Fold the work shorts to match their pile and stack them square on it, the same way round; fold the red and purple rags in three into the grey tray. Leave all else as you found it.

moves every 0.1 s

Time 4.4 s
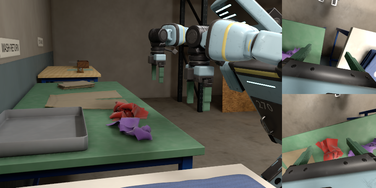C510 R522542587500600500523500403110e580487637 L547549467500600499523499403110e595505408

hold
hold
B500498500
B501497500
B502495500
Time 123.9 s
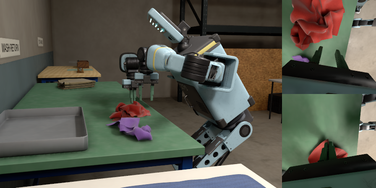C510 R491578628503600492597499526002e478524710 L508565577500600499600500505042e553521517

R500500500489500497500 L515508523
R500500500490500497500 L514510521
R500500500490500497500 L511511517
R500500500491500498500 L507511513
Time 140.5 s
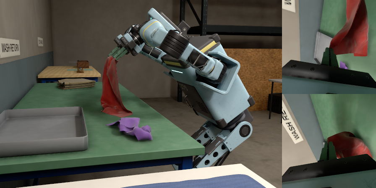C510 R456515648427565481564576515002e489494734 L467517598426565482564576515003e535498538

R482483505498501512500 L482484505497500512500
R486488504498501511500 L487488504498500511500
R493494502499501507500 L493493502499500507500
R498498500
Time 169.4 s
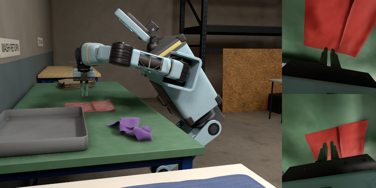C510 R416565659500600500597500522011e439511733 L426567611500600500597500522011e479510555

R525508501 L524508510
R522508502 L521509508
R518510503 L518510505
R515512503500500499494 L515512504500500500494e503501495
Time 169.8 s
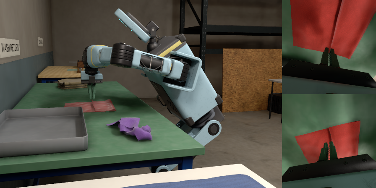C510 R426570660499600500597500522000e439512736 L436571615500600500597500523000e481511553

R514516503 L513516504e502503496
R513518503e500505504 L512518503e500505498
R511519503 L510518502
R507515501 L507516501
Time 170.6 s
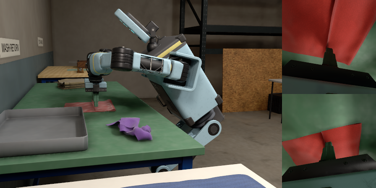C510 R430581661500600500597500522000e439517737 L440582616500600500597500523000e481515551

R491504498 L491504498
R492503498 L492504498
R493503498 L493503499
R494503498 L494503499
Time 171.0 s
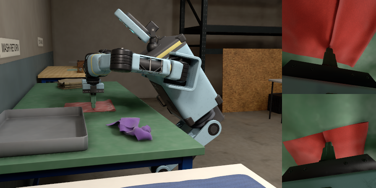C510 R427582661500600500597500522000e438518736 L437584615500600500597500523000e480516552

R496503499 L495503499
R497503499 L496503499
hold
R499500500
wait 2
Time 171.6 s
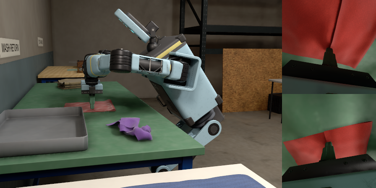C510 R426583660500600500597500522000e438519736 L436584615500600500597500523000e479517553

hold
R500501500 L500501500
R500502500
R500503500 L500502500
R500503500 L500503500
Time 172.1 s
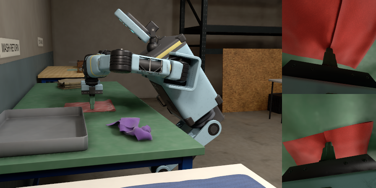C510 R426584660500600500597500522000e438520736 L436585615500600500597500523000e479517553

L500503500
R500502500 L500502500
R500502500 L500502500
R500503500 L500502500
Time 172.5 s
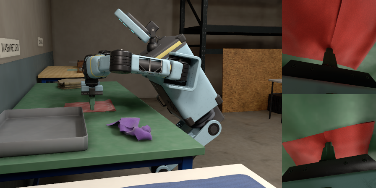C510 R426584660500600500597500522000e438520736 L436586615500600500597500523000e479517553

hold
hold
R500495500 L499495500
R499488500500499500500 L499489499
R497484499 L498484499501500500500
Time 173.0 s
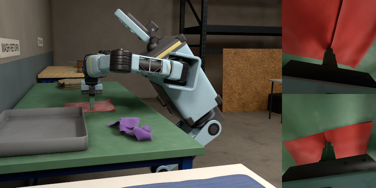C510 R426582660500600500597500523000e438519736 L435584615500600500597500523000e479517553

R496484499500500500510 L497484499501500500510
R493486499500500500508 L494486497500500500508
R489488499500500500510 L490488496500500500511
R485490499 L485490493
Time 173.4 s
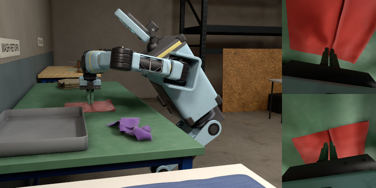C510 R423576660500600500597500523006e438517735 L433578614500600501597500523009e480514553

R480491499500500500511 L482491490500500499508
R476492499e500496494 L479492489
R474493499500500500506e499497491 L476493488500500500506
R474495499e499498490 L476495488
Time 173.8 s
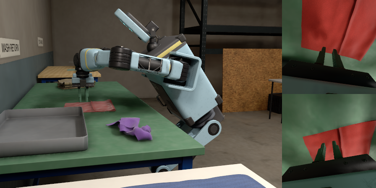C510 R413572659500600500597500523023e438516732 L424574609501600501597499523023e478514555

R476497499500500500503 L478497489500500500503
R479499499 L480499491
R482500499 L482500492
R482504499 L482503493
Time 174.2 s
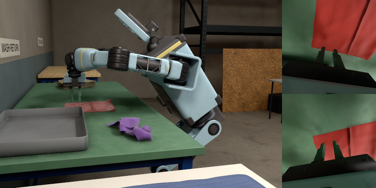C510 R404572659501600500597499523026e438516728 L415573605501600501597499523026e476515558

R482506498500500501503 L482506493500500501503
R483508499 L483508493
R484508499 L483509493
R486509499 L485509494
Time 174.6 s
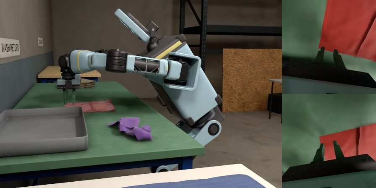C510 R396575658500600500597500523029e437519724 L407576602500600501597499523029e473518562

R487509499500500500503 L487509495500500500503
R490508499 L489508496
R493506499 L492506497
R496503500 L496503498
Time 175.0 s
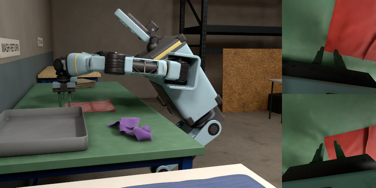C510 R392578658500600500597500523032e437522721 L403580600501600501597499523032e472521566

L499501500
hold
hold
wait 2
R500503499 L500502500
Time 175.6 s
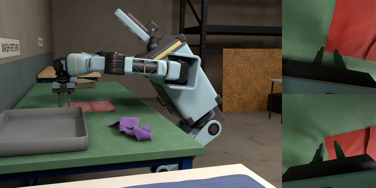C510 R391578658500600500597500523032e436522720 L402580600500600501597499523032e471521566

R500505499 L499505500499500500500
R499507499 L499507500
R499507499 L499507500
R500507499 L499506499
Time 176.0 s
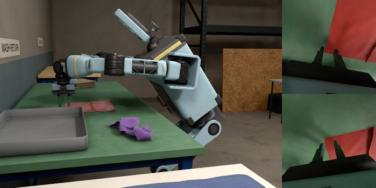C510 R391581658500600500597500523032e436523720 L402582600501600500597500523032e471522567

R500506499501501500500 L499505500
R500504500 L499503500
R500502500500500500500e500497499
hold
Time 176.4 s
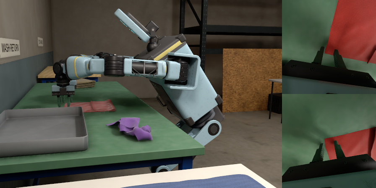C510 R391583657500600501597500522032e436523719 L402584600500600500597500523032e471523567

hold
L500501500
R499501500 L500502500
R499503500 L500503500
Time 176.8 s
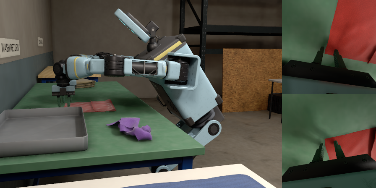C510 R391583657500600500597500523032e436523719 L402584600500600500597500523032e471523567

R500504500 L500504500
R500504500 L500504500
R500503500 L500504500
R500504500 L500504500
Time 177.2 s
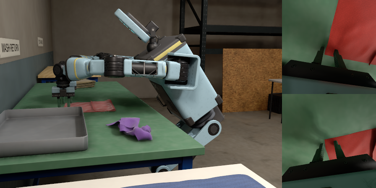C510 R391584657500600500597500523032e436524719 L402586600500600500597500523032e471524567

R500504500 L500504500
R500504500 L500505500
R500505500
R500505500500500500494 L501505500500500500493
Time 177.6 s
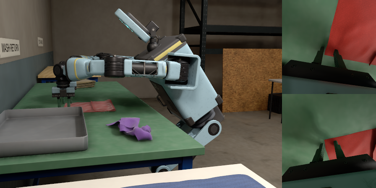C510 R391585657500600500597500523031e436524719 L402586600500600500597500523032e471524567

R501505501 L502504500
R503505501500500500490 L502504500500500500489
R502504501 L502504500
R502504501500500500491 L502504500500500500493
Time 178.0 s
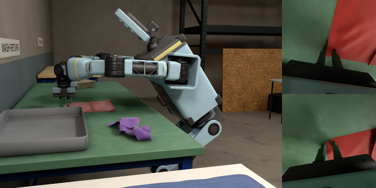C510 R392585658500600500597500523021e436524720 L403586600500600500597500523019e471524566

R503504501 L503505500
R503504501500500500496 L503505500500500500495
R503505501 L504504501
R503505501500500500495 L503504500500500500495
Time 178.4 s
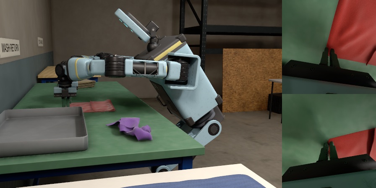C510 R393585658500600500597500523003e436524721 L404586601500600500597500523002e472524565

R503504501 L503505500
R503504502 L503505500
hold
R501505501
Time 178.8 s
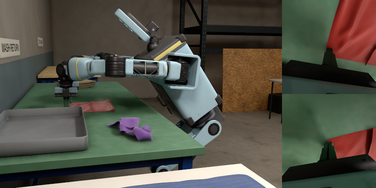C510 R394585658499600499597501523002e436524722 L405586601499600500597501523000e472524564

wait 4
R501504501
hold
R500505501
hold
L501504500
R500504501
hold
hold
L501500499
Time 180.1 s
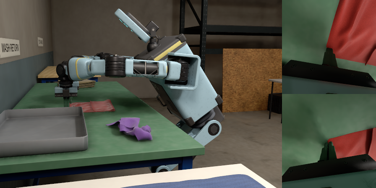C510 R394585658499600500597501523002e436524722 L405586601499600500597501523000e472524564

L501495499500500499509
L501493500500500499500
L502493501500500499526
L504496502
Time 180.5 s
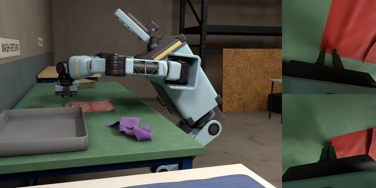C510 R394585658500600500597501523002e436524722 L406584601501600500597499523026e472523563

L505498501500500500521
L505499501
L504499501
L502502501
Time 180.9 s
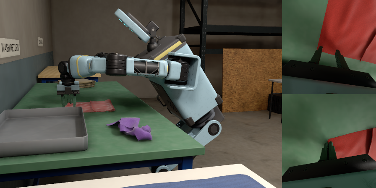C510 R394585658499600500597501523002e436524722 L408583601500600500597500523043e473522562

L501504500
L501506500
L500506500
hold
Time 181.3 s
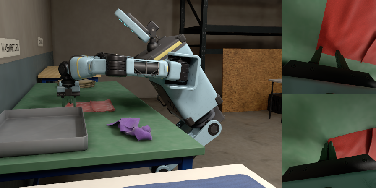C510 R394585658500600500597501523002e436524722 L408585601501600500597499523043e473523561

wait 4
L500500501
hold
hold
hold
L499502500
